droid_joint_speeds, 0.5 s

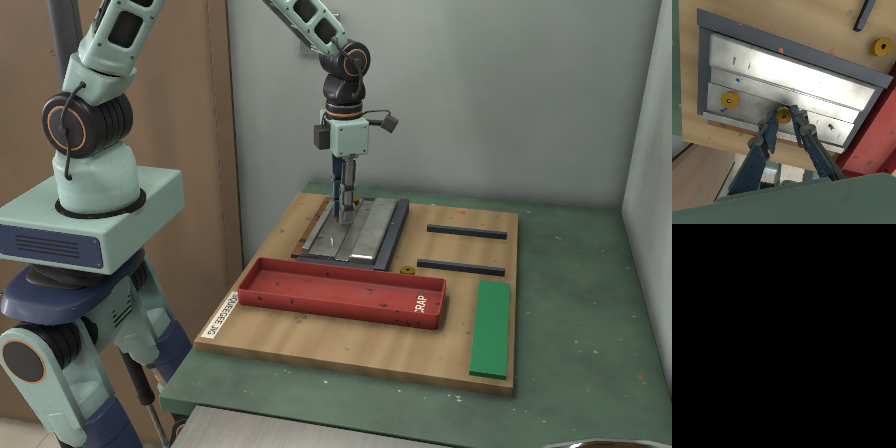R joints 6 27 38 117 -23 44 -168, 407 186 78, -1 0 -100, 56 -83 0, 23. Torso joints 414. Base. Camera 715 -981 644, -24 86 -44, 96 26 0

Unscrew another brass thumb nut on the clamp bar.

[-0.01, -0.01, 0.00, 0.01, -0.01, -0.01, 0.01, 0.75, 0.000, 0.000, 0.000, 0.000]
